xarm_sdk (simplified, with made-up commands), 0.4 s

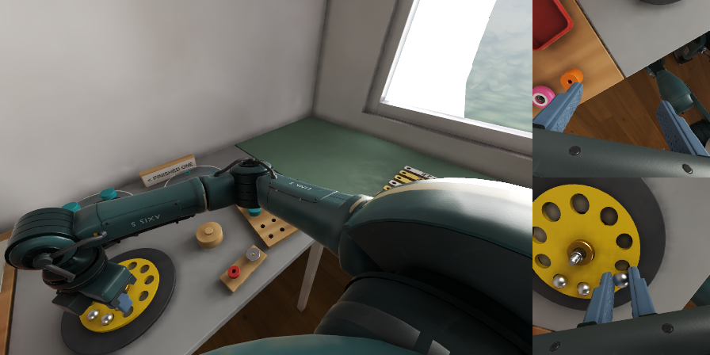R 401 58 61, 1 1 -100, -81 -59 -1, 18. L 300 240 185, 0 0 -100, -69 -72 1, 88. Base. Head -41 38. Camera 95 -56 489, 60 -52 -61, -65 -76 0
right.set_servo_cartesian([400.6, 57.7, 60.5, -179.6, 0.1, -53.7])
right.set_gripper_position(142)
left.set_servo_cartesian([300.0, 239.6, 184.8, 179.7, 0.0, -43.7])
left.set_gripper_position(683)
base.move(0.0, 0.0, 0.0)
head.move(-40.6, 37.7)

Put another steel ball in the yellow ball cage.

right.set_servo_cartesian([399.8, 56.6, 39.8, -179.6, 0.1, -53.7])
right.set_gripper_position(104)
left.set_servo_cartesian([299.9, 239.7, 184.7, 179.7, 0.0, -43.7])
base.move(-0.1, 0.1, 0.0)
